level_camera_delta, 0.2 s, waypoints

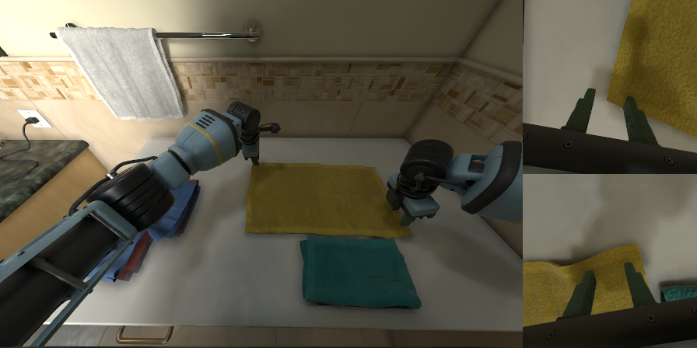R 393 433 262, 30 95 0, 1 0 -100, 40. L -19 426 505, 14 94 31, -1 32 -95, 39. Base. Head 0 46. Camera 1257, 0 72 70, 100 0 0

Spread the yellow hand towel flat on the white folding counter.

R501477520500500500500 L488481463487499500500 B499500500
